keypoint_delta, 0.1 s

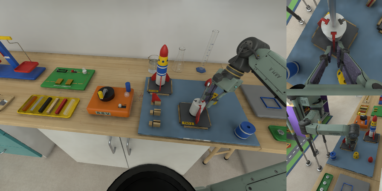R 282 455 373, -36 91 -19, -41 3 91, 12. Base. Camera 538, 0 74 67, 100 0 0

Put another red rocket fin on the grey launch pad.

R500500500505499489495500511
